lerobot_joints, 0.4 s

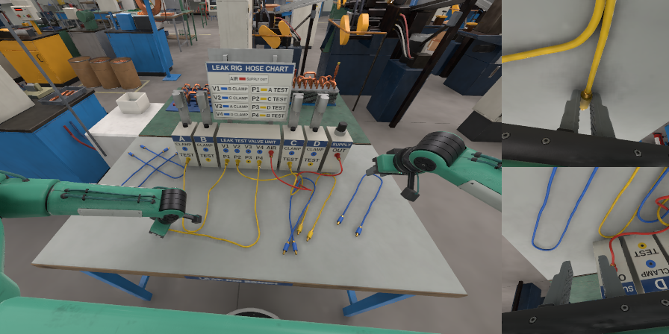R joints 55 72 -55 120 60 -75 46, 579 -381 1014, 51 0 -86, 0 100 0, 35. L joints 76 56 -112 123 53 -96 159, 426 350 835, 6 50 -87, -99 12 0, 14. Torso joints 669. Base. Camera 135 5 1462, 70 5 -71, 7 -100 0
{"right_j1.pos": 54.9, "right_j2.pos": 71.5, "right_j3.pos": -54.7, "right_j4.pos": 119.7, "right_j5.pos": 60.0, "right_j6.pos": -74.7, "right_j7.pos": 46.1, "right_grip.pos": 31, "left_j1.pos": 76.5, "left_j2.pos": 55.6, "left_j3.pos": -111.7, "left_j4.pos": 123.5, "left_j5.pos": 52.7, "left_j6.pos": -95.7, "left_j7.pos": 159.2, "left_grip.pos": 12, "t1.pos": 668.6, "forward.pos": 0.0, "left.pos": 0.0, "turn_left.pos": 0.0}

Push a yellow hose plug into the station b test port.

{"right_j1.pos": 54.9, "right_j2.pos": 71.5, "right_j3.pos": -54.7, "right_j4.pos": 119.7, "right_j5.pos": 60.0, "right_j6.pos": -74.7, "right_j7.pos": 46.1, "right_grip.pos": 31, "left_j1.pos": 78.9, "left_j2.pos": 57.2, "left_j3.pos": -109.6, "left_j4.pos": 126.3, "left_j5.pos": 55.5, "left_j6.pos": -98.6, "left_j7.pos": 158.1, "left_grip.pos": 0, "t1.pos": 668.6, "forward.pos": -0.1, "left.pos": 0.0, "turn_left.pos": 0.0}
